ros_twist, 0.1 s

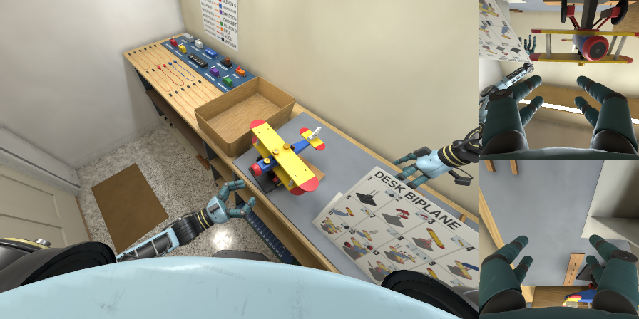R 436 -521 171, 11 19 -97, -77 64 4, 88, tips 18 -53 131, 19 52 131, -19 52 131, -19 -52 131. L 326 -1 174, 56 -81 17, 83 56 -2, 50, tips 18 33 131, 19 -33 131, -19 -33 131, -19 33 131. Base. Head 5 57. Camera 121 4 693, 54 4 -84, 8 -100 0

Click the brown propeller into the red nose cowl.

right_twist: {linear: {x: -0.074, y: -0.146, z: -0.083}, angular: {x: -0.16, y: 0.13, z: 0.04}}
right_gripper: {position: 0.089}
right_thumb: {thumb_x: 0.000, thumb_y: 0.000, thumb_z: 0.000}
right_index: {index_x: 0.000, index_y: 0.000, index_z: 0.000}
right_middle: {middle_x: 0.000, middle_y: 0.000, middle_z: 0.000}
right_ring: {ring_x: 0.000, ring_y: 0.000, ring_z: 0.000}
left_twist: {linear: {x: 0.000, y: 0.000, z: 0.000}, angular: {x: 0.00, y: 0.00, z: 0.00}}
left_gripper: {position: 0.050}
left_thumb: {thumb_x: 0.000, thumb_y: 0.000, thumb_z: 0.000}
left_index: {index_x: 0.000, index_y: 0.000, index_z: 0.000}
left_middle: {middle_x: 0.000, middle_y: 0.000, middle_z: 0.000}
left_ring: {ring_x: 0.000, ring_y: 0.000, ring_z: 0.000}
cmd_vel: {linear: {x: 0.000, y: 0.000}, angular: {z: 0.00}}
head: {pan: 0.00, tilt: 0.00}
